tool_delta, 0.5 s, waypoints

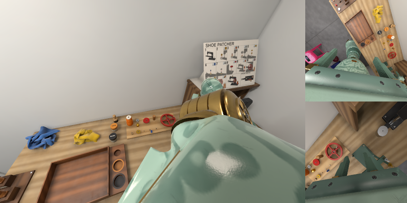R 275 458 435, 6 96 26, 96 2 -29, 43. L -336 83 66, 0 100 0, 50 0 87, 110. Base. Head -60 42. Camera 1450, 0 67 74, 100 0 0

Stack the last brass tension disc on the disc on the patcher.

R423323534508498472500 L500500500 B500500500
